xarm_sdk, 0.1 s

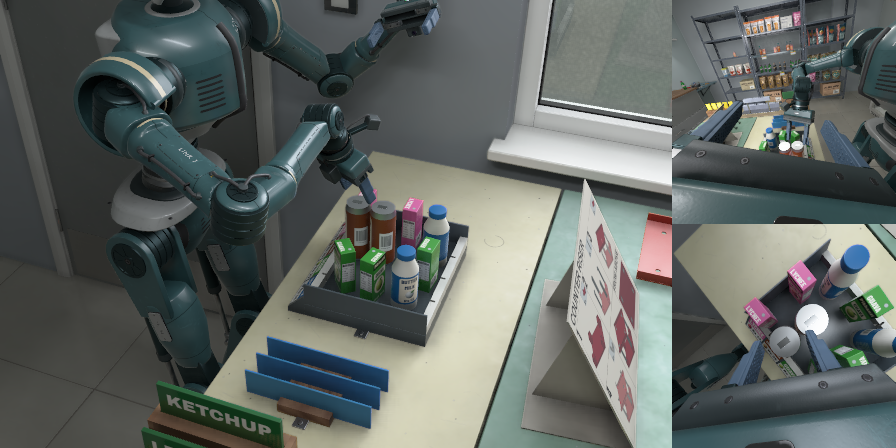R 385 33 194, 19 37 -91, 90 -44 0, 59. L 389 249 433, 6 -100 -7, -93 -3 -36, 110. Base. Camera 881 -1291 1152, -31 74 -59, 93 37 -1
right.set_servo_cartesian([384.6, 32.8, 193.6, 180.0, -24.8, 63.6])
right.set_gripper_position(455)
left.set_servo_cartesian([388.9, 249.1, 433.5, -100.8, -68.3, -166.2])
left.set_gripper_position(850)
base.move(0.0, 0.0, 0.0)

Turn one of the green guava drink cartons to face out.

right.set_servo_cartesian([390.0, -5.9, 188.2, 180.1, -25.4, 54.5])
left.set_servo_cartesian([388.8, 249.2, 433.5, -100.9, -68.3, -166.2])
base.move(-0.3, 0.1, 0.0)
